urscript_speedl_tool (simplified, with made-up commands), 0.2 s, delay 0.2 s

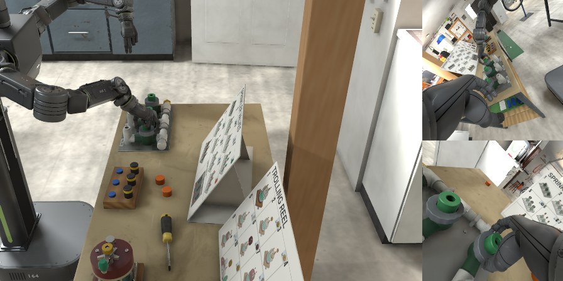R -237 929 1434, 0 100 0, 100 0 5, 50, tips 7 8 104, 22 70 105, 7 72 105, -8 33 49, -18 33 45. L -357 792 1858, 1 100 0, -29 0 96, 31, tips 13 -17 105, 20 -61 105, 6 -61 105, -9 -34 55, -18 -32 50. Base. Camera 995, 0 56 83, 100 -1 0

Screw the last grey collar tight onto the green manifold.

right: speedl(in_tool([0.000, 0.005, -0.005, -0.01, 0.00, -0.07]), a=5)
right: rq_move(138)
right: set_thumb([-0.075, -0.161, 0.035])
right: set_index([0.019, 0.090, 0.010])
right: set_middle([0.016, 0.090, 0.020])
right: set_ring([0.000, -0.007, 0.008])
right: set_little([-0.001, -0.006, 0.006])
left: speedl(in_tool([0.000, 0.000, 0.000, 0.00, 0.00, 0.00]), a=5)
left: rq_move(156)
left: set_thumb([0.000, 0.000, 0.000])
left: set_index([0.000, 0.000, 0.000])
left: set_middle([0.000, 0.000, 0.000])
left: set_ring([0.000, 0.000, 0.000])
left: set_little([0.000, 0.000, 0.000])
set_base([0.000, 0.000, 0.00])
